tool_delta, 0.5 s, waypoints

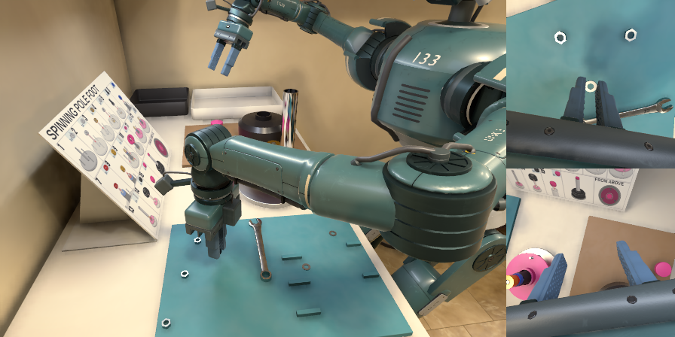R -94 203 879, -42 86 -28, -56 -1 83, 66. L -66 423 416, 0 100 0, 37 0 93, 14. Base. Camera 477, 0 52 86, 100 0 0

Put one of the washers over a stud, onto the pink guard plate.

R500500500 L535699464500500500486
